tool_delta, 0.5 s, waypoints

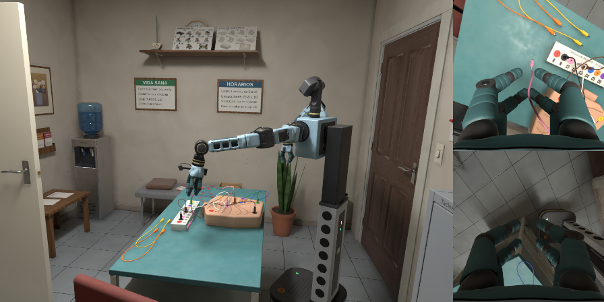R 482 502 2211, 8 99 7, 78 -2 -62, 24, tips 18 -20 131, 19 20 131, -19 20 131, -19 -20 131. L -151 460 1313, -19 98 -5, -28 0 96, 17, tips 19 17 131, 19 -17 131, -19 -5 128, -19 5 128. Base. Camera 693, 0 19 98, 100 -2 0

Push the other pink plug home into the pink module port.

R500500500500500500499i500500500m500500500r500500500 L483480511499499503499t500500500i500500500m500518489r500482489 B500500500
